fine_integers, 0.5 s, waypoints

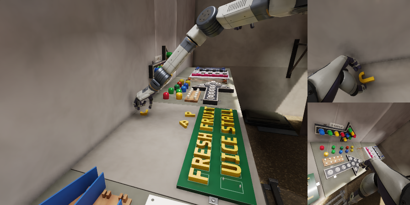R 516 59 461, 0 0 -100, 100 0 0, 96, tips 15 -12 123, 21 106 124, 4 106 125, -13 107 122, -28 104 102. L 567 617 49, 23 -6 -97, -23 -97 0, 50, tips 15 -14 124, 23 -79 125, 6 -79 125, -10 -40 66, -22 -39 60. Base. Camera -345 784 413, 91 -22 -34, -25 -97 -3
51628,5858,46085,-22208,-22220,1,9600,1493,-1202,12307,2112,10563,12425,394,10632,12533,-1255,10667,12163,-2810,10437,10222,56654,61704,4894,30677,-3502,3688,4984,1468,-1427,12443,2347,-7899,12536,618,-7923,12527,-1004,-4036,6650,-2159,-3927,5997,0,0,0

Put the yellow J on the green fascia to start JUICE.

51608,5853,46091,-22208,-22217,0,9600,1492,-1200,12307,2113,10562,12425,393,10631,12533,-1256,10666,12164,-2810,10436,10223,57075,62230,4464,30737,-3282,3745,5004,1449,-1447,12442,2395,-7877,12536,619,-7905,12527,-1007,-4038,6677,-2140,-3929,6006,3,-1,1
